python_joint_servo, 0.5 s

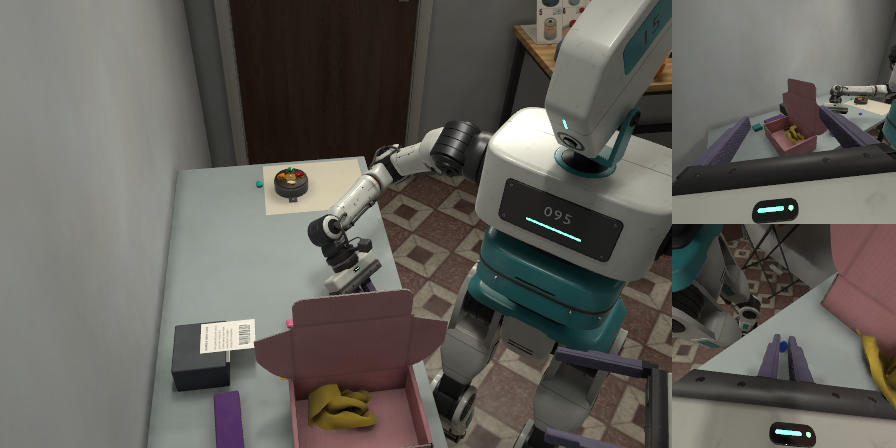R joints -34 41 23 121 -89 85 -80, 255 -257 23, 6 70 -71, 100 -9 0, 15. L joints 11 31 12 123 -74 77 -36, 409 129 318, 27 -96 -12, -96 -27 6, 128. Torso joints 378. Base. Camera 989 148 1085, -60 -44 -67, -60 80 0
right.servo_j([-0.595, 0.723, 0.394, 2.109, -1.561, 1.482, -1.402])
right.gripper.move(0.015)
left.servo_j([0.198, 0.538, 0.215, 2.153, -1.295, 1.351, -0.636])
left.gripper.move(0.128)
torso.move(0.378)
base.move(0.000, 0.000, 0.000)

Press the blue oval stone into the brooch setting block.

right.servo_j([-0.603, 0.739, 0.434, 2.150, -1.532, 1.501, -1.360])
right.gripper.move(0.000)
